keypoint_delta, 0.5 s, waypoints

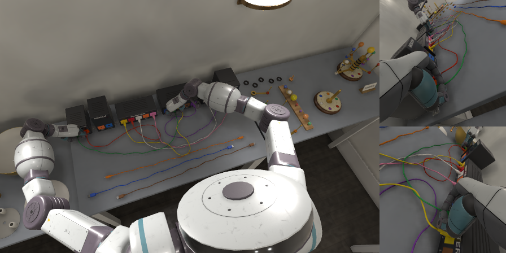R -4 1233 744, 5 99 13, -96 8 -28, 0, tips 27 48 133, 27 69 135, 9 54 86. L -542 1232 557, 5 99 15, -92 10 -38, 0, tips 27 -48 133, 28 -68 136, 9 -54 87. Base. Camera 1269, 6 88 47, 100 -7 0

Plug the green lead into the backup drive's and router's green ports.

R495500513507497506499499503t498505498i501495498m500500501 L497501510499499502499499502t499491496i502509495m500499496 B500500500
